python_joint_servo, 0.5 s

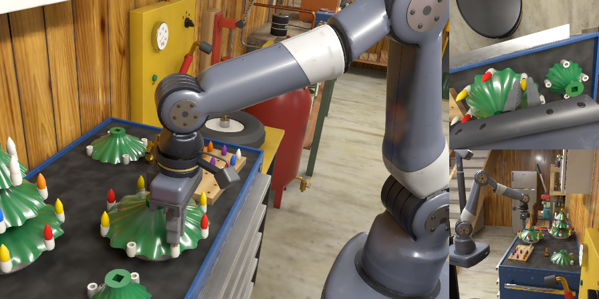R joints -41 28 83 0 69 26, 394 296 83, 0 0 -100, -26 97 0, 12. Torso joints 524. Base. Camera 89 762 529, 40 -79 -46, -87 -49 9
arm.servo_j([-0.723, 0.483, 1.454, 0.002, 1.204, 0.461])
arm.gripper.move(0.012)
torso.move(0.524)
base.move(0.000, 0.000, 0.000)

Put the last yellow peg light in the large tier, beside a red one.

arm.servo_j([-0.723, 0.500, 1.475, 0.002, 1.166, 0.461])
arm.gripper.move(0.007)
